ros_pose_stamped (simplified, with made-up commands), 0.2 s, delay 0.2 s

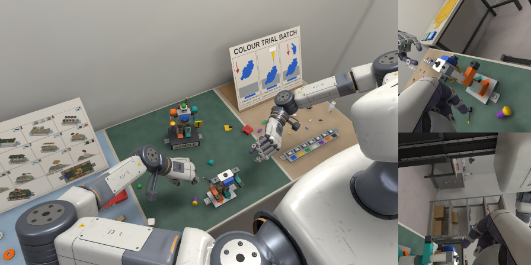R 372 -119 180, 9 77 -63, -88 36 32, 19, tips 15 23 124, 15 71 126, 7 43 74, -10 41 66, -21 39 59. L 421 125 114, 11 -15 -98, 45 89 -9, 23, tips 15 -20 124, 15 -74 125, 6 -43 74, -10 -40 66, -21 -39 60. Base. Camera 40 340 960, 51 -34 -79, -50 -87 5
right_pose: {position: {x: 0.3719, y: -0.1195, z: 0.1800}, orientation: {x: -0.447, y: 0.785, z: 0.347, w: 0.254}}
right_gripper: {position: 0.0191}
right_thumb: {thumb_x: 0.0154, thumb_y: 0.0228, thumb_z: 0.1243}
right_index: {index_x: 0.0151, index_y: 0.0705, index_z: 0.1257}
right_middle: {middle_x: 0.0067, middle_y: 0.0433, middle_z: 0.0735}
right_ring: {ring_x: -0.0101, ring_y: 0.0406, ring_z: 0.0657}
right_little: {little_x: -0.0211, little_y: 0.0392, little_z: 0.0593}
left_pose: {position: {x: 0.4209, y: 0.1252, z: 0.1137}, orientation: {x: 0.226, y: 0.970, z: -0.063, w: 0.070}}
left_gripper: {position: 0.0228}
left_thumb: {thumb_x: 0.0150, thumb_y: -0.0204, thumb_z: 0.1245}
left_index: {index_x: 0.0150, index_y: -0.0735, index_z: 0.1254}
left_middle: {middle_x: 0.0062, middle_y: -0.0430, middle_z: 0.0736}
left_ring: {ring_x: -0.0098, ring_y: -0.0402, ring_z: 0.0662}
left_little: {little_x: -0.0209, little_y: -0.0391, little_z: 0.0600}
base: {forward: 0.0000, left: 0.0000, turn_left: 0.000}

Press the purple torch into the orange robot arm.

right_pose: {position: {x: 0.3751, y: -0.1430, z: 0.1730}, orientation: {x: -0.334, y: 0.858, z: 0.340, w: 0.190}}
right_gripper: {position: 0.0192}
right_thumb: {thumb_x: 0.0150, thumb_y: 0.0226, thumb_z: 0.1243}
right_index: {index_x: 0.0151, index_y: 0.0711, index_z: 0.1257}
right_middle: {middle_x: 0.0067, middle_y: 0.0434, middle_z: 0.0738}
right_ring: {ring_x: -0.0102, ring_y: 0.0406, ring_z: 0.0654}
right_little: {little_x: -0.0214, little_y: 0.0393, little_z: 0.0586}
left_pose: {position: {x: 0.3878, y: 0.1044, z: 0.0632}, orientation: {x: 0.311, y: 0.943, z: -0.039, w: 0.111}}
left_gripper: {position: 0.0225}
left_thumb: {thumb_x: 0.0151, thumb_y: -0.0202, thumb_z: 0.1245}
left_index: {index_x: 0.0149, index_y: -0.0735, index_z: 0.1253}
left_middle: {middle_x: 0.0061, middle_y: -0.0431, middle_z: 0.0739}
left_ring: {ring_x: -0.0099, ring_y: -0.0405, ring_z: 0.0659}
left_little: {little_x: -0.0216, little_y: -0.0392, little_z: 0.0596}
base: {forward: -0.0001, left: 0.0001, turn_left: 0.000}
